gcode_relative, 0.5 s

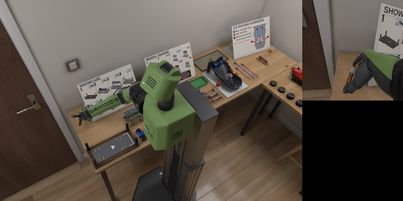R 360 -605 67, 35 -13 -93, -35 -94 0, 54, tips 15 0 125, 15 94 127, 6 45 62, -10 43 56. Base. Camera 400 496 1447, -31 -56 -77, -87 50 0

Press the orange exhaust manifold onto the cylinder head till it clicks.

G91 G1 X2.8 Y52.6 Z14.0 A2.4 B-4.0 C-3.3 S38.9
